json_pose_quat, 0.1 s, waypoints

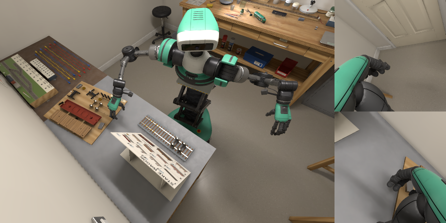R 541 -340 921, 0 0 -100, 100 -5 0, 68, tips 15 5 124, 23 88 125, 6 88 125, -10 40 66, -22 39 60. L 240 539 1029, 0 0 -100, -90 -43 1, 96, tips 15 12 123, 21 -106 124, 4 -106 125, -13 -107 122, -28 -104 102. Base. Camera 866 284 1826, -45 -31 -84, -49 87 -5
{"right": {"position": [0.541, -0.340, 0.921], "rotation": [0.000, 0.726, 0.688, 0.002], "gripper": 0.068, "thumb": [0.015, 0.005, 0.124], "index": [0.023, 0.088, 0.125], "middle": [0.006, 0.088, 0.125], "ring": [-0.010, 0.040, 0.066], "little": [-0.022, 0.039, 0.060]}, "left": {"position": [0.240, 0.539, 1.029], "rotation": [0.003, 0.846, -0.533, 0.000], "gripper": 0.096, "thumb": [0.015, 0.012, 0.123], "index": [0.021, -0.106, 0.124], "middle": [0.004, -0.106, 0.125], "ring": [-0.013, -0.107, 0.122], "little": [-0.028, -0.104, 0.102]}, "base": [0.000, 0.000, 0.000]}

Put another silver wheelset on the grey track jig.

{"right": {"position": [0.544, -0.460, 0.920], "rotation": [0.001, 0.729, 0.685, 0.002], "ring": [-0.010, 0.040, 0.065], "little": [-0.021, 0.039, 0.060]}, "left": {"rotation": [0.004, 0.843, -0.537, -0.001]}, "base": [0.000, -0.001, 0.000]}
